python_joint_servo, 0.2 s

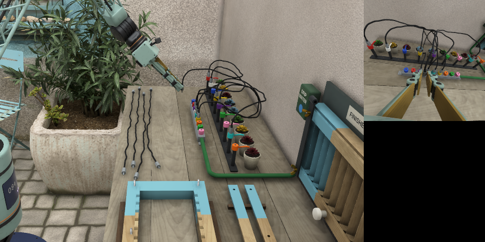R joints -39 30 117 -90 34 124, 779 372 154, 71 -14 -69, -11 -99 9, 14. Torso joints 38. Base. Camera 659 -1165 756, 9 89 -45, 100 -7 5
arm.servo_j([-0.688, 0.523, 2.037, -1.579, 0.591, 2.157])
arm.gripper.move(0.014)
torso.move(0.038)
base.move(0.000, 0.000, 0.000)

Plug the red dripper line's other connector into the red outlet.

arm.servo_j([-0.648, 0.582, 2.020, -1.802, 0.479, 2.313])
arm.gripper.move(0.008)
